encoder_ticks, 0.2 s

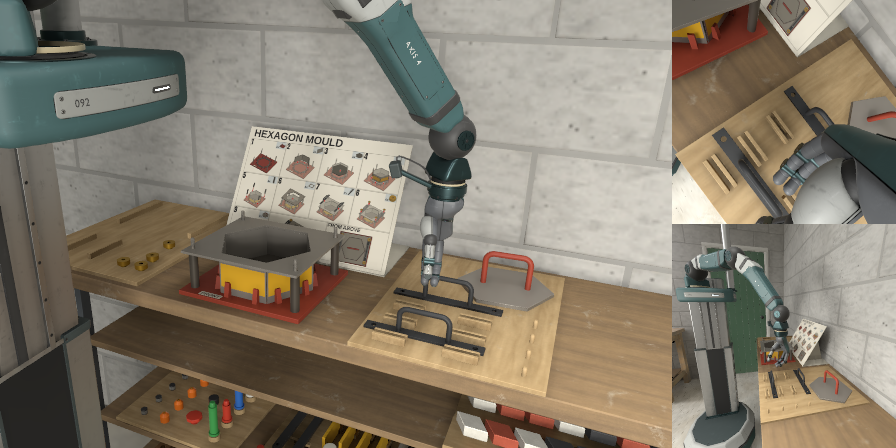R joints -46 80 61 39 -51, 456 392 129, 7 -60 -80, -10 79 -61, 34, tips 15 22 124, 21 71 125, 4 71 126. Torso joints 964. Base. Camera 621 -507 553, -33 88 -35, 93 36 3
1520,2964,2740,2494,1469,34,15,22,124,21,71,125,4,71,126,964,0,0,2048

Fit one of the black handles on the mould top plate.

1519,2999,2712,2483,1470,34,15,22,124,21,71,125,4,71,125,965,0,0,2048
